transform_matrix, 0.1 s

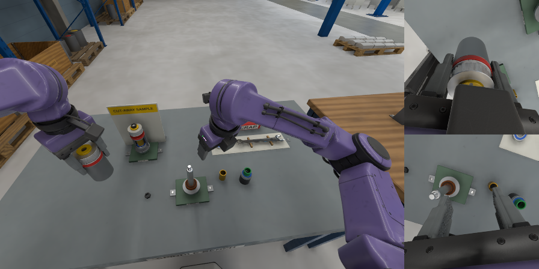R 432 -75 212, 23 12 -96, 47 -88 0, 62. L 407 242 247, 0 0 -100, 79 -61 0, 55. Base. Head -7 46. Camera 131 -9 593, 69 -8 -72, -12 -99 0
right matrix: 0.850 0.472 0.235 0.432 0.456 -0.882 0.124 -0.075 0.265 0.002 -0.964 0.212; gripper: 0.062
left matrix: 0.610 0.792 -0.001 0.407 0.792 -0.610 -0.001 0.242 -0.001 -0.001 -1.000 0.247; gripper: 0.055
base: 0.000 0.000 0.000
head: -0.120 0.801

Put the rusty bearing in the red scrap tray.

right matrix: 0.720 0.569 0.397 0.417 0.498 -0.822 0.276 -0.027 0.483 -0.001 -0.876 0.214
left matrix: 0.611 0.792 0.000 0.407 0.792 -0.611 0.000 0.242 0.000 0.000 -1.000 0.249; gripper: 0.045
